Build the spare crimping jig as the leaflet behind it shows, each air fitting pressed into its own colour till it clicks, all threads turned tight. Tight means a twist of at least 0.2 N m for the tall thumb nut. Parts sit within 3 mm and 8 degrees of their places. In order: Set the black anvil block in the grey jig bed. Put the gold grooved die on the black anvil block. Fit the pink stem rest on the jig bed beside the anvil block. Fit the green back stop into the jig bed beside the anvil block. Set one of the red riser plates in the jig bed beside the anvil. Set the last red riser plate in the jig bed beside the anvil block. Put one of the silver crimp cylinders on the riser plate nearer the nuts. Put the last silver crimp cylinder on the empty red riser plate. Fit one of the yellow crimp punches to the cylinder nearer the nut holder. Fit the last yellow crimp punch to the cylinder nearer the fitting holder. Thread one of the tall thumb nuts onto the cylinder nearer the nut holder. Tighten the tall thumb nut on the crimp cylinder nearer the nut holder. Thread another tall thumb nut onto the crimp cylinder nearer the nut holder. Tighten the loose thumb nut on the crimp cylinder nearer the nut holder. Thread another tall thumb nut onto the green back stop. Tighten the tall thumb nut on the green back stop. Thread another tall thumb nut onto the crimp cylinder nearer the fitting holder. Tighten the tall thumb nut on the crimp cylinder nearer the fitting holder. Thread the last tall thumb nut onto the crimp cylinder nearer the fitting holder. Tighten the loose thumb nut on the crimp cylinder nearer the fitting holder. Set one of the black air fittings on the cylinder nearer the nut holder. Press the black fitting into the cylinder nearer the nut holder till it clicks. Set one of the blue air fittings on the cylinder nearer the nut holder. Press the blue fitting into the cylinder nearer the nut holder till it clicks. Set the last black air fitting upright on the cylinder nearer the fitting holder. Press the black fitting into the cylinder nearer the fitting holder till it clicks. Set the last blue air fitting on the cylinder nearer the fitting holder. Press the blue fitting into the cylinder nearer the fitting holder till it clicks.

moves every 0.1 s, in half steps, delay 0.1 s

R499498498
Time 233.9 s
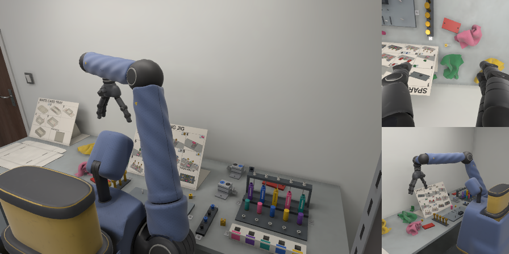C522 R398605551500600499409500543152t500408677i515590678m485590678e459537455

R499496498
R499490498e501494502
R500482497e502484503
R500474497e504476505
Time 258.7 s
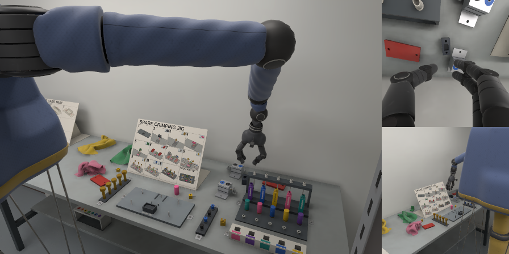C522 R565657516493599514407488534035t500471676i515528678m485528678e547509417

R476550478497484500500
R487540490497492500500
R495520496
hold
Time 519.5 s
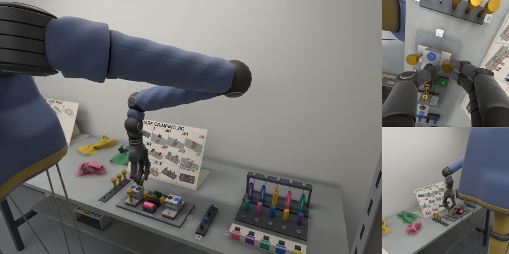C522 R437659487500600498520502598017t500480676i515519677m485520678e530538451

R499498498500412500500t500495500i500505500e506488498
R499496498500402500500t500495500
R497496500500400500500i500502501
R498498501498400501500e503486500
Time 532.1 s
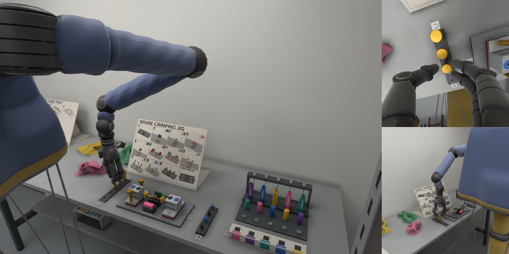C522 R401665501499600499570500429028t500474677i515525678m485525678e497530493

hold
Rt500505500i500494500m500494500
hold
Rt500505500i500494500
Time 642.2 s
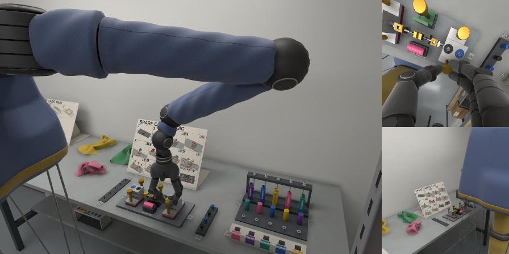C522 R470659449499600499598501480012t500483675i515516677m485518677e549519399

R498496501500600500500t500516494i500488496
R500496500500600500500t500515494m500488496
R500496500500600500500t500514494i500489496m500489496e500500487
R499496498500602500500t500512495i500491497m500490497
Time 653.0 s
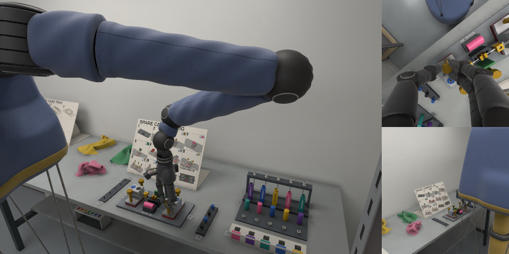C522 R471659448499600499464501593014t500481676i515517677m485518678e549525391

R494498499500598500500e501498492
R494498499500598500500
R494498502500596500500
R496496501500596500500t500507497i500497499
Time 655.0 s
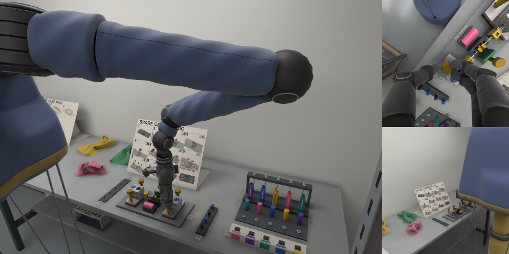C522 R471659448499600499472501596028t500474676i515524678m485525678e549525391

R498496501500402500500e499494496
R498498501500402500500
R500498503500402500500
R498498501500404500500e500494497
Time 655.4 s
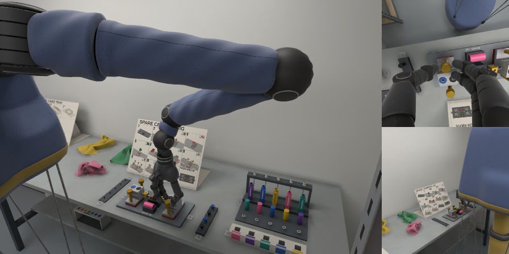C522 R471659449499600499416500554028t500474676i515524678m485525678e549524392

R498498501502402499500
R497498500502402499500
R496498501500400500500e500494500
R496496501499400498500
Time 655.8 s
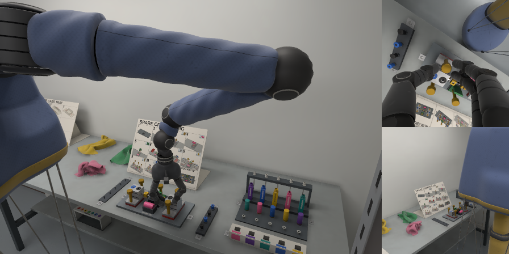C522 R471659449499600499401499487028t500474676i515524678m485525678e549523392

R497496502500398500500
R496498501500398500500e500496497
R496498501500400500500
R496496501502398499500e500492500
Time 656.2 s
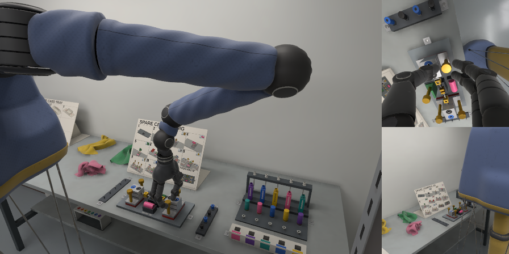C522 R471659450499600499436499424028t500474676i515524678m485525678e549522394

R496496501502400499500
R494498499500398500500
R494498499500398500500e502494496
R496496498500400500500
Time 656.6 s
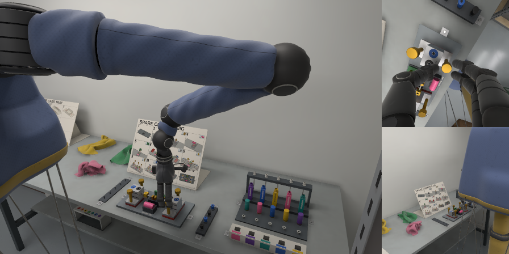C522 R470659450499600499504499400028t500474676i515524678m485525678e549522396

R496496498500400500500e500492497
R495498496500398500500
R496498498500400500500
R496498498500402500500e500492500
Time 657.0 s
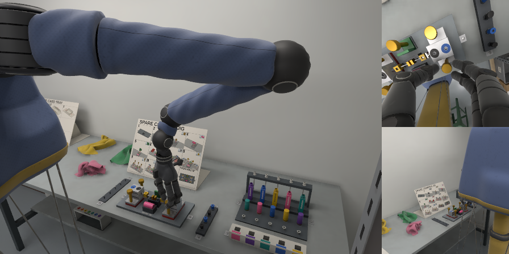C522 R470659450499600499569500428028t500474676i515524678m485525678e549520397

R496498498500402500500
R496496498502402499500
R495498496500408500500
R498498497500432500500e499494496
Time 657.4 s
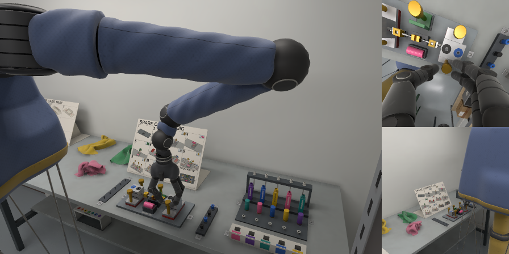C522 R470659449499600499600500490028t500474676i515524678m485525678e549520398

R499498498500458500500
R497496500500472500500
R496496498500474500500
R496496498500474500500
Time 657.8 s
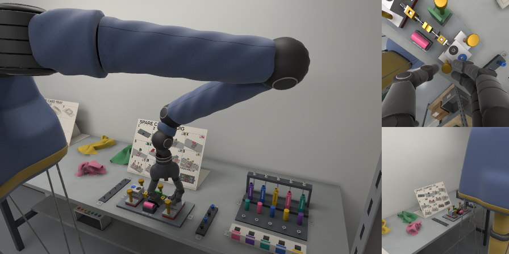C522 R470659449499600499598501522028t500474676i515524678m485525678e549519398

R499498498500474500500
R499498498500474500500
R497498500500474500500e502490499
R494498499500476500500e501468524
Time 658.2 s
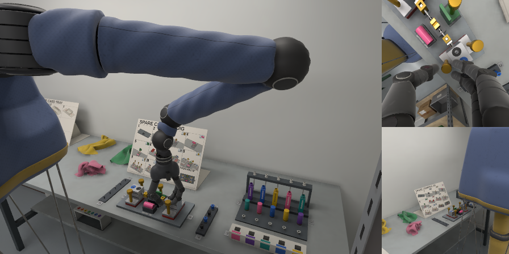C522 R470659449499600499591501540028t500474676i515524678m485525678e549519398

R497496500502482499500e498464527
hold
hold
hold
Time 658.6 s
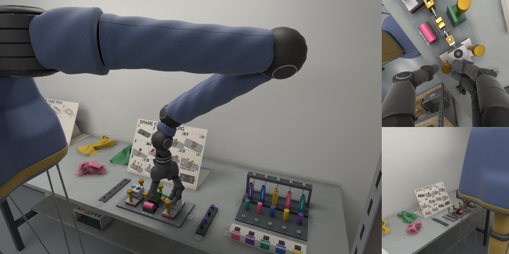C522 R470659449499600499587501550028t500474676i515524678m485525678e549513403

R496498498498502501500t500501500i500499500m500498500
R496498498498506501500t500505500i500496500m500495500e499510483
R497498500500510500500e499516476
R499498498499516498500t500505500i500496500m500495500e502522470
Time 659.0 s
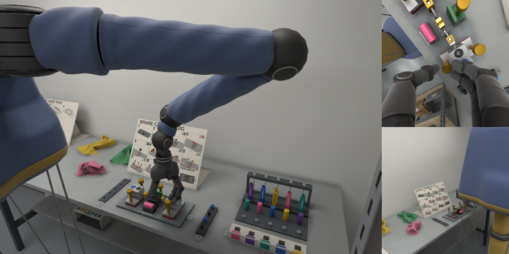C522 R470659449499600499588502547023t500477676i515523678m485522678e549514403

R498496501500536500500t500503500i500496500m500496500e498532461
R497498500500558500500t500507498i500495499m500494498
R497498500500578500500t500517492i500487495m500486494
R497498502499592498500t500523489i500484493m500482492
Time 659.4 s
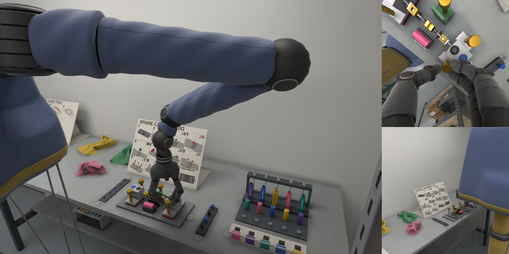C522 R470659449499600499598502518015t500481676i515518678m485518678e549519397

R497496502499600498500t500519491i500486494m500486494
R497496502500602497500t500518492m500485495e503504488
R498496501502600499500t500519492i500485495
R498496501500600500500m500484494e500500487
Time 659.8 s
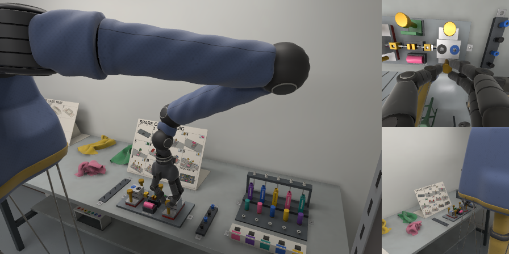C522 R470659449499600499586500449012t500483675i515517677m485517677e549521397

R500496500500600500500i500486495
R500496500499600498500t500517493i500487495m500486495
R500496500499600498500t500516494i500489496m500488496e500502490
R500496500499600498500t500514494i500490496m500489496
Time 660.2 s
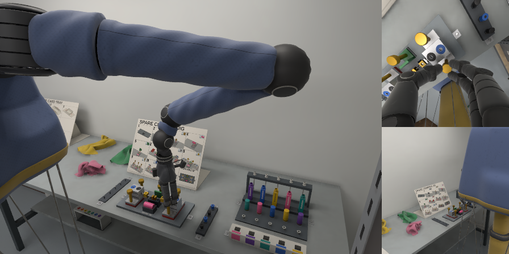C522 R470659450499600499530499405012t500482676i515517677m485517677e549522396

R500496500500602500500t500513495i500491497m500490497
R500498497500602500500t500511496i500492497m500491497e499502483
R500496497499600498500t500510496i500493497m500492497
R500496497499600498500t500509497i500494498m500493498
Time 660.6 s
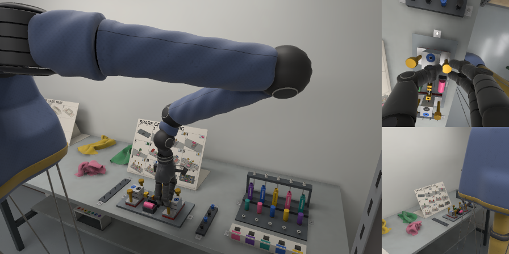C522 R471659450499600499459498409013t500482676i515517677m485517678e549523394

R499498496499600498500t500508497i500495498m500494498e501504484
R499498496500600500500t500507497
R498498497500600500500t500506497i500496498m500495498e500498487
R496498495499602498500
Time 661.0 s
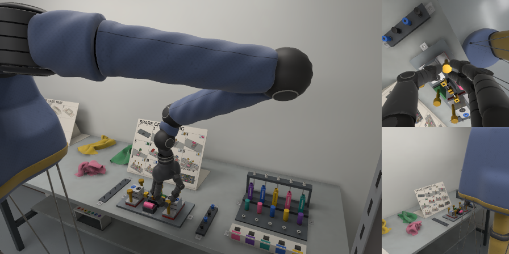C522 R471659449499600499409498460013t500482676i515518677m485517678e549524392

R496498495499600498500t500507497i500495498m500494498
R496498495500600500500t500511496i500492497m500492497e499502483
R496496495500598500500t500515494i500489496m500489496
R496496495500600500500t500516494m500488496
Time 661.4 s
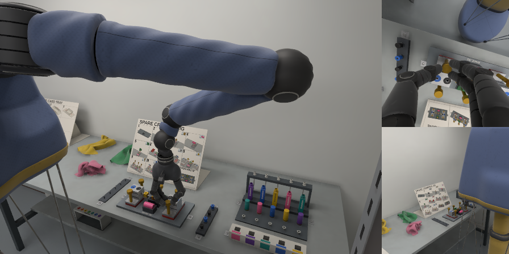C522 R471659449499600499405499531013t500482676i515517677m485517678e549525391

R495496496500600500500t500515494e499502488
R495496496500600500500t500514495
R493498498500600500500t500512495i500490497m500489496
R493498498500598500500t500511496i500491497m500490497e500500493
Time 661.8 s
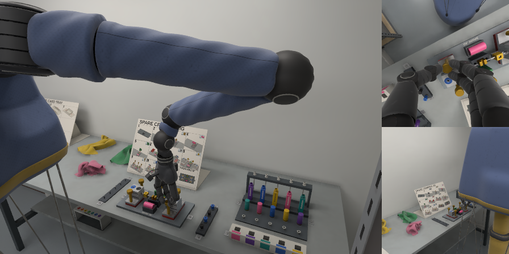C522 R471659448499600499449500586012t500483676i515517677m485517678e549525390

R494496499500598500500t500510496i500492497m500491497
R494496499500596500500t500508497i500493498m500492498
R494498499500594500500t500508497i500494498m500493497
R494498499500596500500t500507497i500495498e500500493
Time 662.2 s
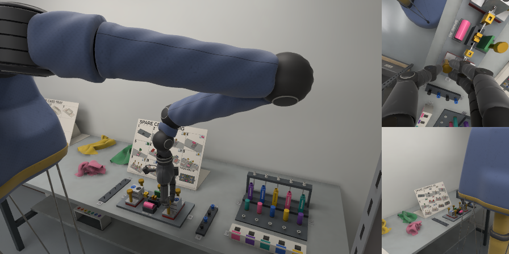C522 R470659448499600499517501599013t500482676i515518677m485518678e549526390

R496498501500596500500t500506498m500494498
R496498501500576500500t500505498i500495498
R496498501500538500500t500507497
R497498500500510500500t500508497i500494498m500493498
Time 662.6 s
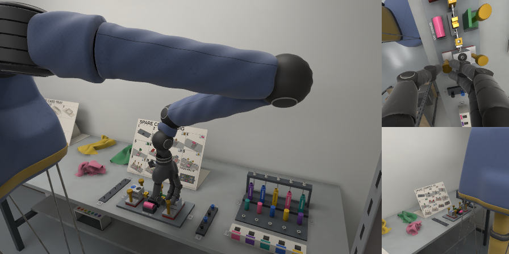C522 R470659448499600499569501572013t500482676i515518677m485518678e549527390

Rt500505498i500496498m500495498
hold
R497496500500496500500t500503499i500498499m500497499
R497496500500490500500t500501500i500500501m500500501
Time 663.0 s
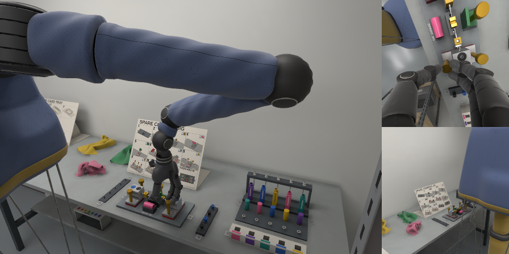C522 R470659448499600499570502572013t500482676i515518677m485518678e549527390

R498496501500476500500t500499500i500501500m500502500
R500496500500460500500t500497500i500503500m500503500
R499496498500440500500t500496500i500504500m500504500e499494496
R499498498500420500500t500496500i500505500m500505500
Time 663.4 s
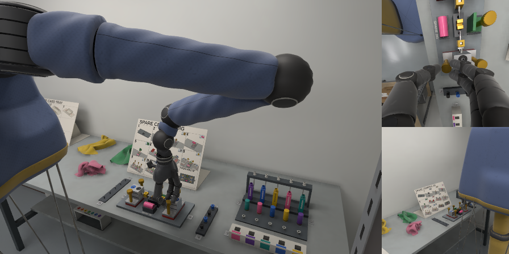C522 R470659448499600499552502585018t500479676i515520677m485520678e549527390

R499498498502408499500t500496500
R499498498500404500500i500502500e502492496
R499496498500404500500t500498500
R500496500500402500500
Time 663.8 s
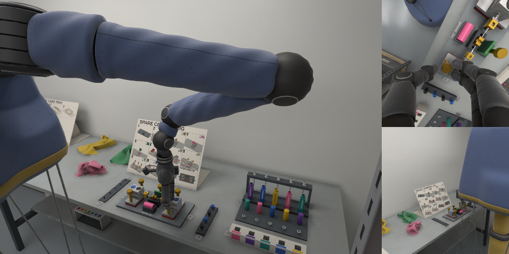C522 R471659448499600499489501599026t500475676i515524678m485524678e549526390

R500498500500402500500e501494494
R498498501500404500500
R498498501500404500500
R497498500500404500500e501496494
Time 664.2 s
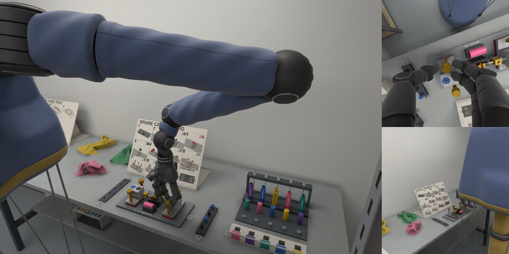C522 R471659449499600498427500568027t500474676i515524678m485524678e549525391

R498496501500402500500
R497496502500402500500e502494499
R497498502500404500500
R497498502500402500500e505492496
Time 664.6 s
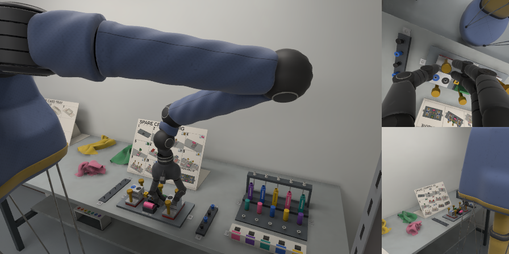C522 R471659449499600498400499505027t500474676i515524678m485524678e549525392

R497498502501400502500
R496496501501400502500e501492494
R496498498500400500500
R496498501502398499500e501492502
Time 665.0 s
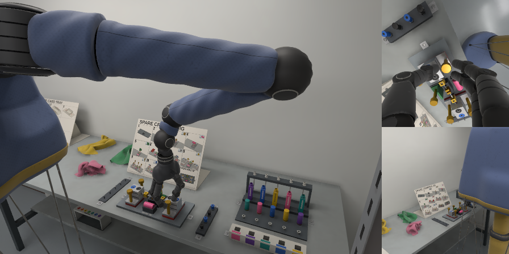C522 R471659449499600498422498437027t500474676i515524678m485524678e549524393

R496498501502400499500
R496496501500398500500
R494496499500400500500e500494497
R496498498500400500500
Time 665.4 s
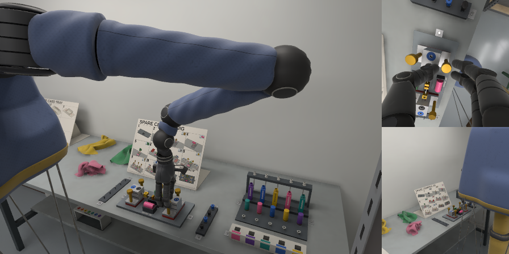C522 R471659450499600498485498401027t500474676i515524678m485524678e549523395

R496498498500400500500
R494498499500398500500e502496496
R494496499500400500500
R496496498500400500500e502492496
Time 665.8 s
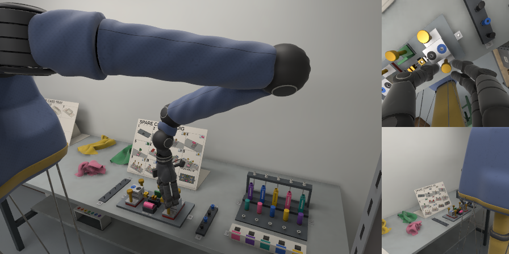C522 R470659449499600499555499417027t500474676i515524678m485524678e549522396

R496498498501402502500
R496498498501404502500
R496498495500404500500e501494494
R498496497500406500500
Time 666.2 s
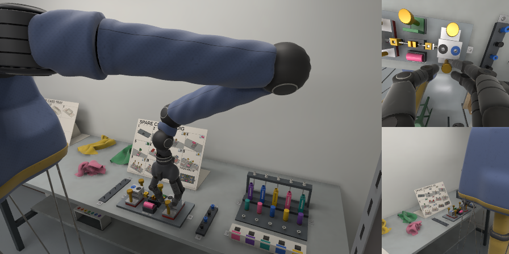C522 R470659449499600499596501472027t500474676i515524678m485524678e549521396

R496496498500414500500
R498498497500426500500e502492493
R498498497500434500500
R497496500500446500500e499486506
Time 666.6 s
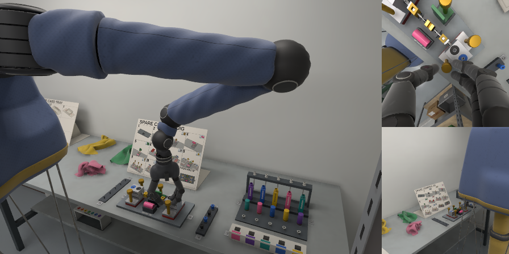C522 R470659449499600499595501531027t500474676i515524678m485524678e549520397

R497498500500468500500
R497498500
hold
hold
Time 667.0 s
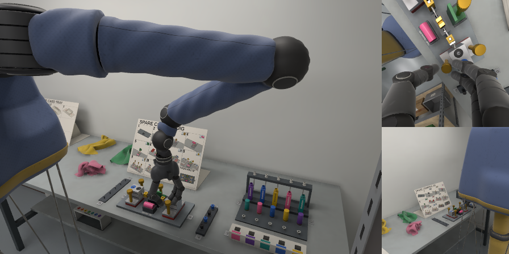C522 R470659449499600499587502549027t500474676i515524678m485524678e549518399

R497496500500504500500t500505500i500496500m500495500
R496496498502506499500
R496496498502508499500m500495500
R496498498500516500500t500505500i500496500m500495500
R496498501500536500500t500504500i500496500m500495500e500496497
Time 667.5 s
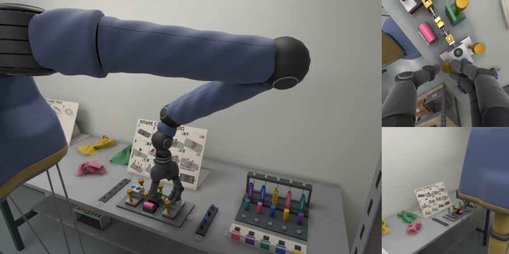C522 R470659449499600499589501546019t500479676i515520678m485520678e550518398

R497498502500558500500t500504500m500499499
R497496502500580500500t500504498i500498499m500495498
R497498500500592500500t500515493i500491496m500486494
R498498501500600500500t500524488i500483493m500478491e500504487
